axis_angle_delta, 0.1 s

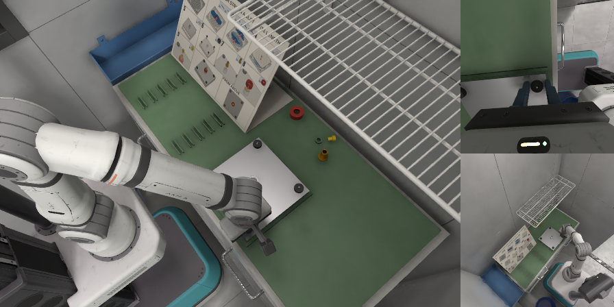R 362 -257 58, 1 0 -100, -100 2 -1, 32. Base. Camera 262 -434 868, 21 41 -89, 80 -60 -9

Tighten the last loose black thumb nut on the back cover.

position: 0.0 0.0 0.0; rotation: 0.00 0.00 1.00 17.0; gripper: 0.0
base: 0.0 0.0 0.0
